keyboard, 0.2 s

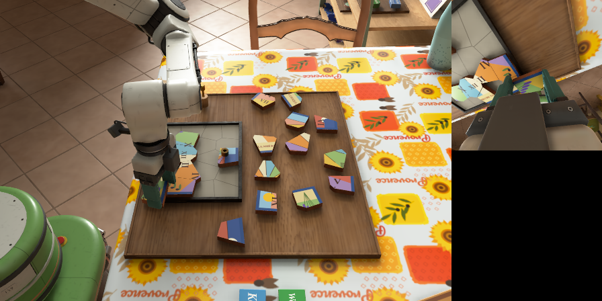R -164 693 641, 0 100 0, -32 0 -95, 62. Base. Camera 759, -3 68 74, 100 4 0

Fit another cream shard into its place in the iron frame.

> d7 r2 w38 q14 x9
